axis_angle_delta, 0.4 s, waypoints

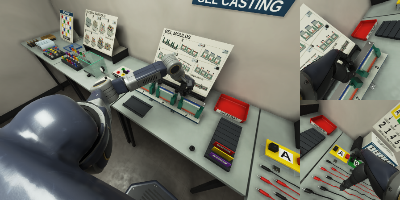R 452 -360 203, 0 0 -100, 100 0 0, 96, tips 15 -12 123, 21 106 124, 4 106 125, -13 107 122, -28 104 102. L 594 180 131, 0 0 -100, -90 44 0, 15, tips 17 -29 124, 23 -60 125, 6 -59 124, -10 -43 56, -22 -42 51. Base. Head 37 49. Camera 96 47 616, 52 40 -75, 60 -80 0

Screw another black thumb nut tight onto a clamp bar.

right position: 0.0 0.0 0.0
left position: -0.1 -0.1 0.0; rotation: 0.21 0.32 -0.92 0.3; gripper: 2.1; thumb: 0.0 0.3 0.0; index: 0.0 -0.3 0.0; middle: 0.0 -0.3 0.0; ring: 0.0 0.0 0.0; little: 0.0 0.0 0.0
base: 0.0 0.0 0.0
